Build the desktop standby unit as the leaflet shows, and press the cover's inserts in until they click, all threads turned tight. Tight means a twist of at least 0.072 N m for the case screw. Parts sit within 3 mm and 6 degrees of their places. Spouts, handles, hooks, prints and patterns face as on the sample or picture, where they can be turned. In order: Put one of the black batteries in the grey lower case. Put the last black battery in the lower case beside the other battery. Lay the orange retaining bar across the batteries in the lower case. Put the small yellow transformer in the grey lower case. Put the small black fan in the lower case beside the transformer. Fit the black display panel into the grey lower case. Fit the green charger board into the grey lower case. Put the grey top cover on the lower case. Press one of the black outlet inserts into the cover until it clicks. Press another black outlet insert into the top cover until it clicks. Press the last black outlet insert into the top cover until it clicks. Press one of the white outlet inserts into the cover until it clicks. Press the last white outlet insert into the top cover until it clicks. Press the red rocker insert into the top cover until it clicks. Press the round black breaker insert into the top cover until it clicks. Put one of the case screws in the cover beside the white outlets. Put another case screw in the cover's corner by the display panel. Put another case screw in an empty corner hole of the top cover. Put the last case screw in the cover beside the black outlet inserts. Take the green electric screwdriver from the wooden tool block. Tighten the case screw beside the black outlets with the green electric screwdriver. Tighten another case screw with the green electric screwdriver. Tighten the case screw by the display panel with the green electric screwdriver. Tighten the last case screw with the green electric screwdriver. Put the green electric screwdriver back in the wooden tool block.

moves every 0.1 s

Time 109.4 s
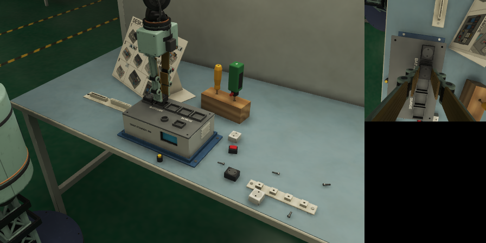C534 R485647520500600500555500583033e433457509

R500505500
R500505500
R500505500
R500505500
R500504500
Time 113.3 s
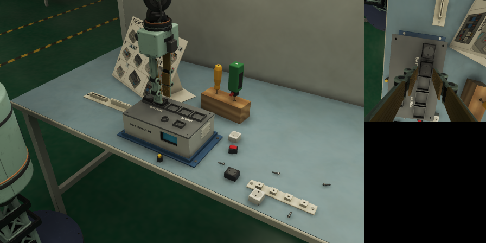C534 R486646519500600500555500583042e434456508

R524493471
R531499463
R535501458
R535501456
R536503456
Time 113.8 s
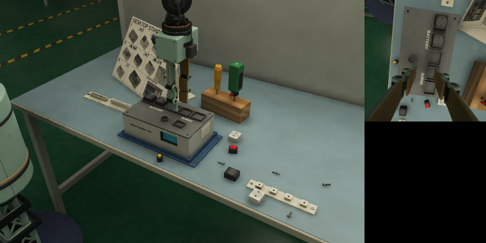C534 R502644500499600501555500583050e440460495

R536505457
R536506457
R536507456499499498500
R536509457
R535512457
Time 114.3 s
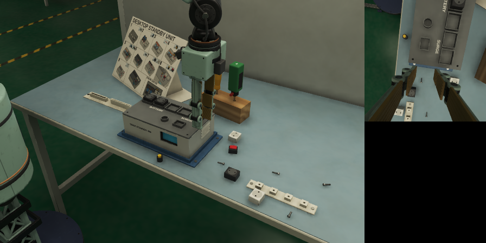C534 R521647477499600501554499584050e450470481

R535515458
R534519460
R532525462
R527531468
R520535476498499498500
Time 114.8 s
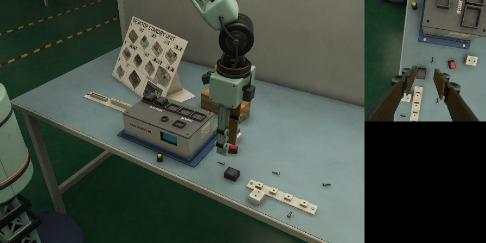C534 R538659457498600502554500584050e462486468

R513532485
R506525493
R502514499
R500506501
hold
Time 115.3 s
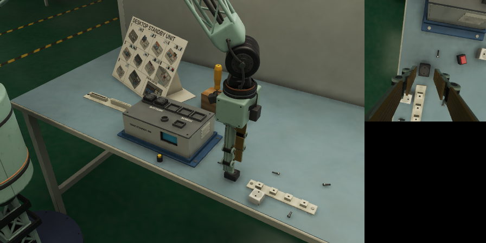C534 R541669453499600500554500584050e467494465

hold
hold
R500504500
R500509499
R500514498
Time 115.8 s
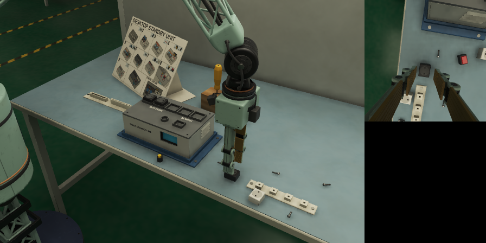C534 R541671453500600500554500584050e468495465

R500516498
R500514499
R500510500
R500505500
R500502500
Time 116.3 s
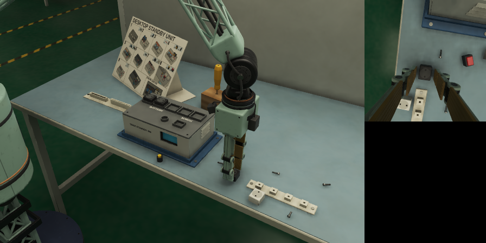C534 R542677452500600500554500584050e470499464

hold
R500500500500501500460
R500500500500501500460
R500500500500500500460
hold
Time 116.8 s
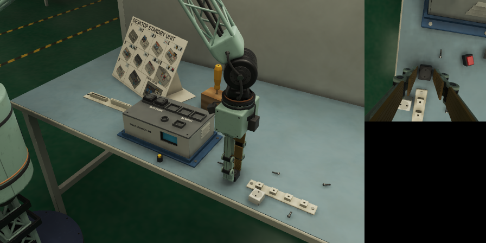C534 R541677452500600500554500584046e471499464

R500500500500500500460
hold
hold
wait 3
R500494500
R499487501
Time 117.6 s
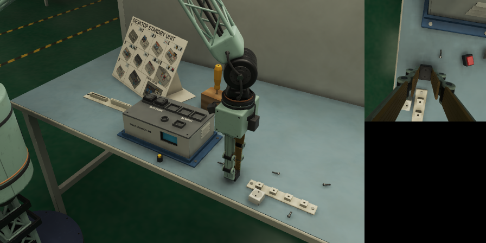C534 R541677452500600500554500584033e470498465

R498474503
R496465506
R490458513
R485458521
R479462528
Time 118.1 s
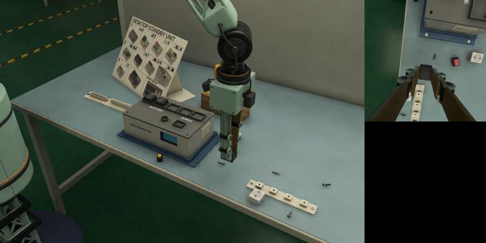C534 R538659458502600500554500584033e461484469

R475468533
R472475537
R471480539
R470485541501501502500
R469488542
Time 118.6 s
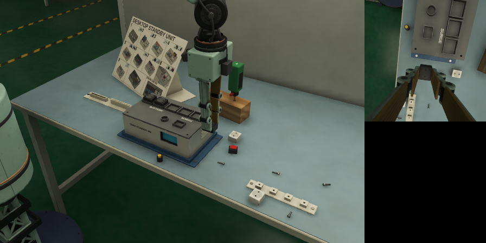C534 R525646474502600499554500584033e449468481

R468491542
R468493543
R468495543
R468497542
R469499541
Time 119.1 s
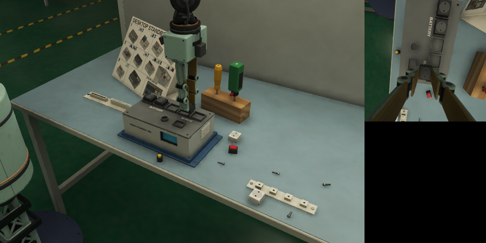C534 R508642497502600499555500583033e439460495

R471501539
R476505532
R483508523
R491512513
R495513506
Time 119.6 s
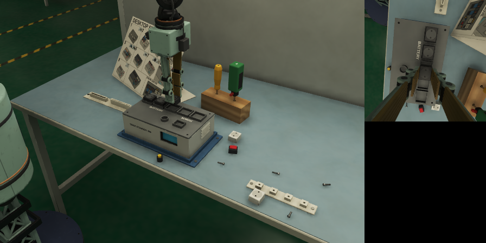C534 R495645513501600499555500584033e436458504

hold
R500503500
hold
hold
hold
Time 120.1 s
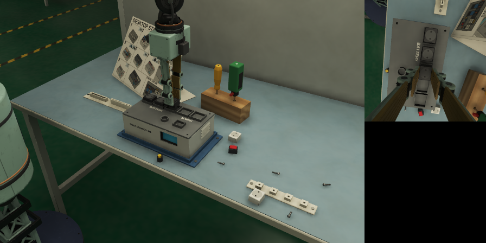C534 R495647514500600500555500584033e438459504

R500501500500501500500
R501503500
R501505500
R501505500
R500505500
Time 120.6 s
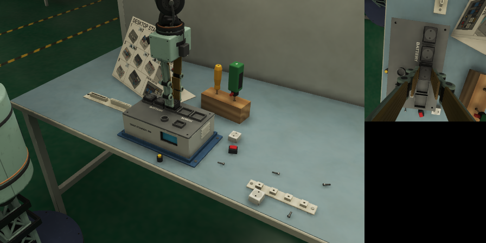C534 R495649514500600500556500583033e439461505

R500504500
R500505500
R500506500
R500505500
R500504500
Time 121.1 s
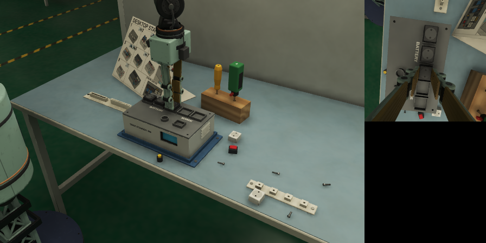C534 R495651514500600500556500583033e441462505

R500500500
hold
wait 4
R500505500
R500510500
R500514500
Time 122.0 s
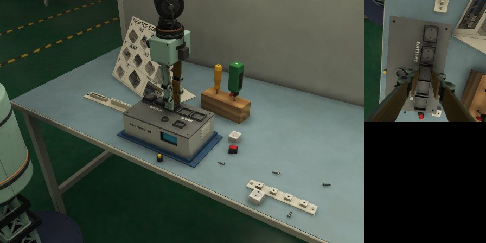C534 R495651513500600500556500583033e441462505

R500517500
R500518500
hold
R500513500
R500508500
R500505500
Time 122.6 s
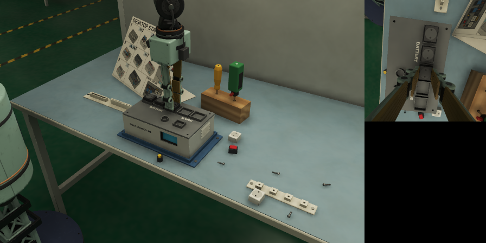C534 R495651513500600500556500583033e441462505

R500502500
hold
hold
R500501500500500500510
R500501500500500500509
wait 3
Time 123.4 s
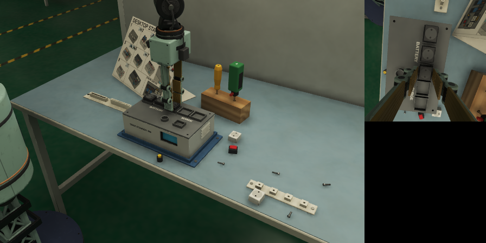C534 R495651513500600500556500583042e441462505

hold
R500497500
R500491500
R503484500500504500500
R509479498500510500500
R516480496500515500508
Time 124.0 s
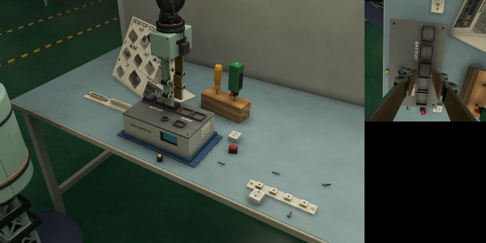C534 R497645513501600500561500579042e437459504

R524486495500518500500
R530492494500519500500
R532497493500519500500
R532499492500519500500
R532500493500519500500
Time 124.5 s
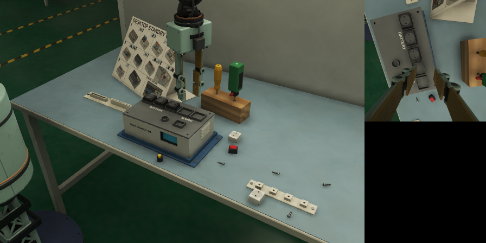C534 R511641510499600500584501554050e441462501

R532500493500519499500
R531501493500519499500
R531502493500519498500
R531503493500519498500
R531505493499519499500
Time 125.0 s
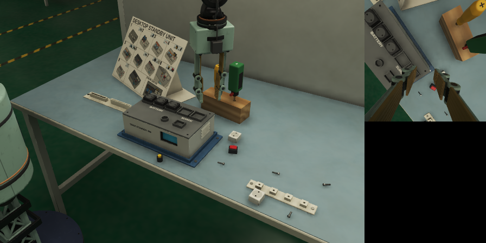C534 R528642507499600500598501521050e449470499

R531508493499519499500
R530513494500519498500
R527516494500518498500
R524519494500518498500
R521524495500519499500
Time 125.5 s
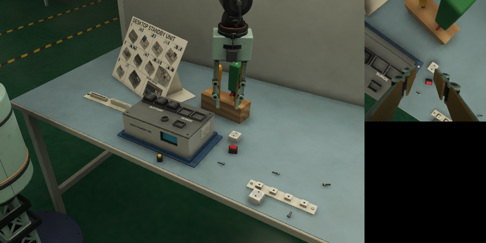C534 R542647504499600500600501490050e460481497

R517527496500519498500
R514530497500519498500
R509530498499519499500
R507531498499518499500
R503528499500516498500
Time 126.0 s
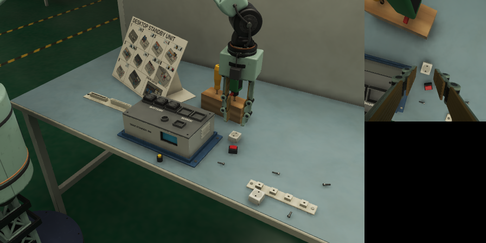C534 R550663502499600500588501453050e469494497

R501520500500512498500
R500511500500507499500
hold
hold
hold
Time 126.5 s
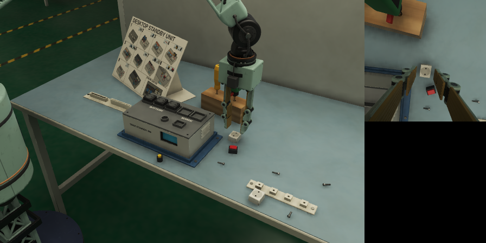C534 R550669502500600500582500443050e471497497

hold
R500505499
R500509499
R500514498
R499515499
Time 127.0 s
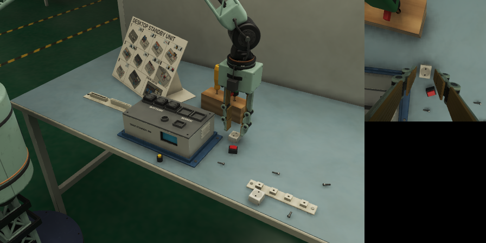C534 R550673501500600500582500443050e472499496

R499514499
R500511500500500499500
R500505500
R500502500
hold
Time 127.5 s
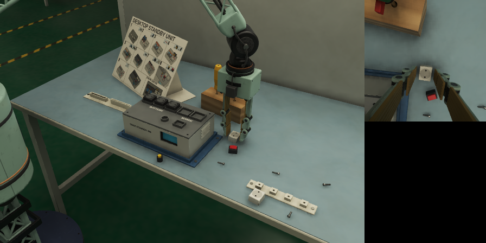C534 R550677501500600500582500443050e474502496

R500500500500500500460
R500500500500500500460
R500500500500500500460
R500500500500500500462
hold
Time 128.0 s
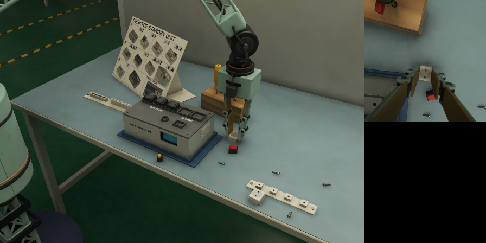C534 R550677501500600500582500443033e474502496

hold
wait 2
R500494500500501500500
R500488500500503500500
R500479500500509500500
R499474500500515500500
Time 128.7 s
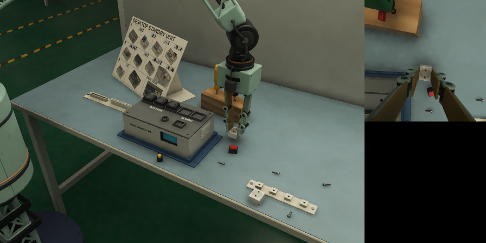C534 R550671501501600500577499436033e472499496

R498470501500518501500
R497469501500518501500
R495470501500518501500
R493470501500519501500
R491471501500519501500
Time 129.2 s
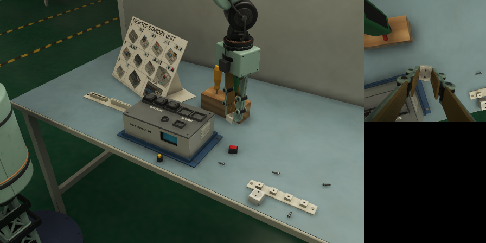C534 R548657501501600500554499416033e465488496

R490472501500518501500
R487473501500518501500
R483475502500518501500
R479478503500518501500
R477482503500519501500
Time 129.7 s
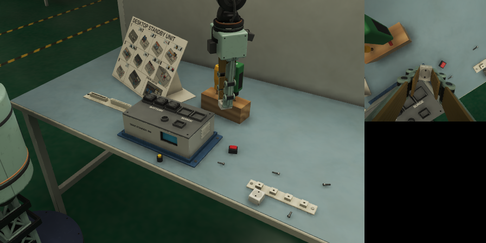C534 R539642502502600500519499402033e455475496

R474487503501519501500
R472491503501518502500
R471496504500518502500
R470499504500518502500
R470501504500518501500
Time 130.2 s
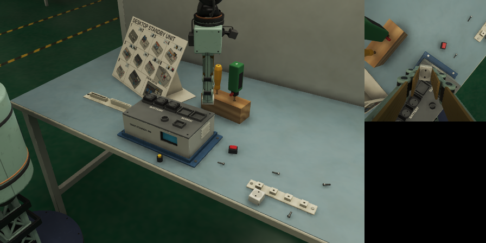C534 R523639504501600500485500401033e446466497

R469502504500518501500
R470504505500519501500
R471506504500519502500
R473510503500518502500
R477514503500516501500
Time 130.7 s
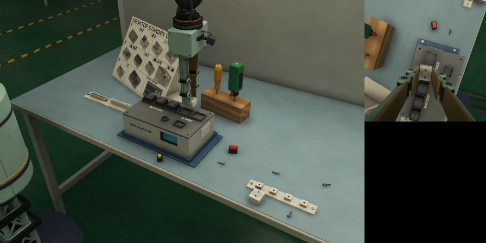C534 R508643506501600500452500412033e441461499

R486514502500512501500
R494512500501507501500
R499507500
R500503500
hold
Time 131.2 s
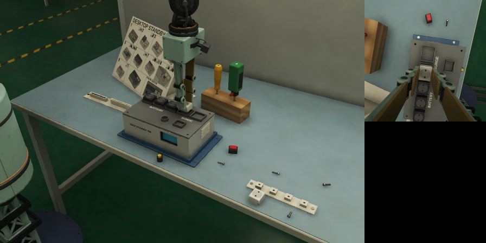C534 R506647506500600500445500417033e442463499

hold
R500501500
R500502500
R500504500
R500505500
R500505500
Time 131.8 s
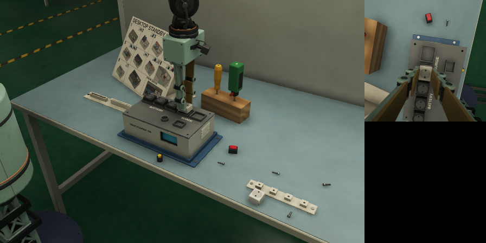C534 R506648506500600500445500417033e443464499

R500504500
R500504500
R500505500
R500505500
R500504500
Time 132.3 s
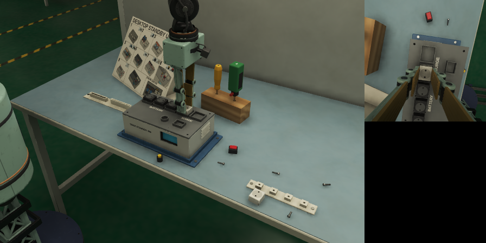C534 R506651506500600500445500417033e445465500

R500503500
hold
R500500500
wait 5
R500505500
R500510500
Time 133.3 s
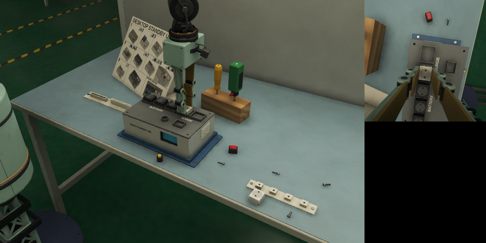C534 R506651506500600500445500417033e445465500

R500514500
R500517500
R500518500500500500500
R500517500
R500513500
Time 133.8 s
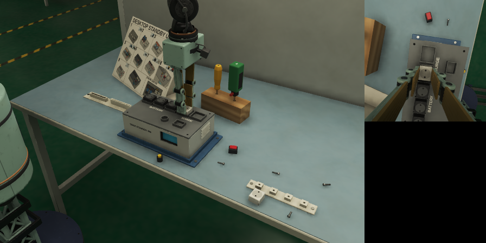C534 R506651506500600500445500417033e445466500

R500508500
R500504500
R500502500
R500501500
hold
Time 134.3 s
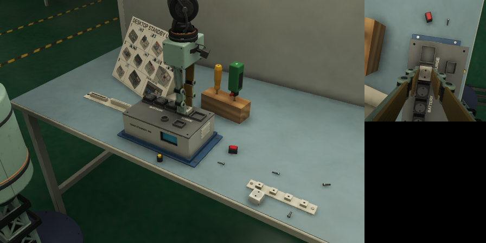C534 R506651506500600500445500417033e445466500

hold
R500501500500500500510
R500501500500500500509
hold
hold
hold
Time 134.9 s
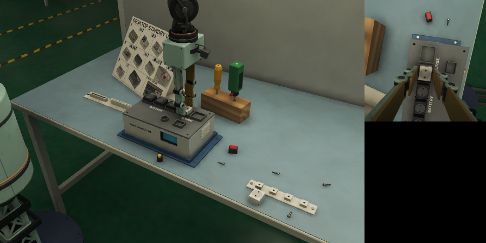C534 R506652506500600500445500417042e445466500

hold
R500497500
R500491500
R502486497500498500500
R506483491500493500500
R512486482500489500508
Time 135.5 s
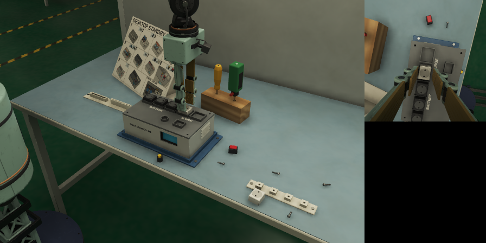C534 R506647506501600500447500415042e442463498

R518492472500485501500
R523498465500483501500
R525500461500482500500
R525501461500481499500
R525501462499481499500
